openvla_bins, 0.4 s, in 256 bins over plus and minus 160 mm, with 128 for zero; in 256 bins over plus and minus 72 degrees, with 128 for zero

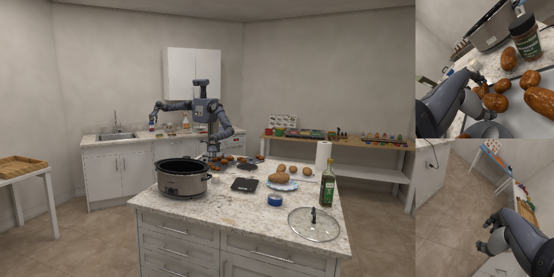R -586 -172 2661, 0 97 23, -50 20 -84, 22, tips 15 21 124, 15 73 126, 7 43 74, -10 40 66, -21 39 59. L 21 190 2053, -2 100 -2, 7 2 100, 73, tips 15 -3 125, 24 -91 126, 6 -91 125, -10 -40 66, -21 -39 59. Base. Camera 715, 0 -97 -22

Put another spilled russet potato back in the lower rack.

128 128 128 128 128 128 58 128 128 128 128 128 128 128 128 128 128 128 128 128 128 128 127 151 134 128 129 128 195 128 128 128 128 128 128 128 128 128 128 128 128 128 128 128 128 128 128
